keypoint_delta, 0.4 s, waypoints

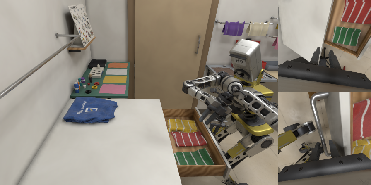R 519 823 950, -18 98 0, -98 -18 -3, 29. L 330 533 702, -50 87 -2, 87 50 3, 29. Base. Camera 1526, 1 48 88, 100 -2 0

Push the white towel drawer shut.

R500500500484497500516503501 B500500500
